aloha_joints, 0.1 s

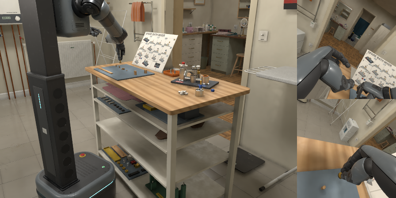R joints 51 2 -59 59 26 -52 32, 624 154 919, -1 -1 -100, 83 56 -1, 0, tips 17 38 124, 24 50 125, 6 55 125, -13 41 62. L joints 0 71 -2 96 131 -37 12, 587 359 1108, 19 -91 -38, -98 -21 0, 19, tips 17 -22 124, 26 -71 125, 6 -44 75, -13 -40 67. Torso joints 779. Base. Camera -808 -1313 1288, 73 60 -34, 63 -78 -1
[0.007, 1.244, -0.038, 1.673, 2.280, -0.640, 0.204, 0.20, 0.017, -0.022, 0.124, 0.026, -0.071, 0.125, 0.006, -0.044, 0.075, -0.013, -0.040, 0.067, 0.896, 0.027, -1.030, 1.033, 0.459, -0.911, 0.563, 0.00, 0.017, 0.038, 0.124, 0.024, 0.050, 0.125, 0.006, 0.055, 0.125, -0.013, 0.041, 0.062, 0.779, 0.000, 0.000, 0.000]

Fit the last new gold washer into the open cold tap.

[0.006, 1.246, -0.038, 1.676, 2.279, -0.637, 0.206, 0.20, 0.017, -0.021, 0.123, 0.026, -0.072, 0.125, 0.006, -0.044, 0.075, -0.013, -0.040, 0.066, 0.847, 0.134, -0.988, 1.229, 0.448, -1.015, 0.571, 0.01, 0.017, 0.043, 0.122, 0.024, 0.048, 0.124, 0.006, 0.052, 0.124, -0.013, 0.041, 0.061, 0.779, 0.000, 0.000, 0.000]
